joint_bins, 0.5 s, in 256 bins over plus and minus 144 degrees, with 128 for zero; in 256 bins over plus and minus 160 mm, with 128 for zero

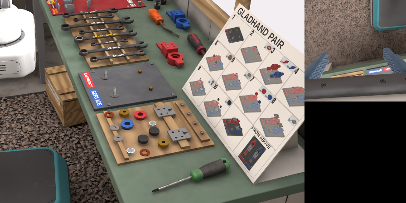R joints 87 7 106 0 67 -87, 85 -438 270, 0 0 -100, 0 100 0, 110. Torso joints 500. Base. Camera 233 -1447 775, 20 80 -57, 98 -20 5

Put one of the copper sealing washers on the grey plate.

128 128 128 128 128 128 255 128 145 128 128
